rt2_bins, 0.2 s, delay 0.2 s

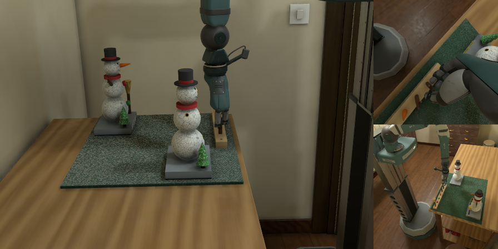R 396 95 83, 0 -60 -80, 0 80 -60, 20, tips 15 29 125, 21 64 125, 4 65 126. Base. Camera 467 1360 517, 2 -94 -34, -100 -1 -3

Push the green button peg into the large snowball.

0 128 135 142 128 128 133 200 128 128 128 128 128 128 128 128 128 128 128 128
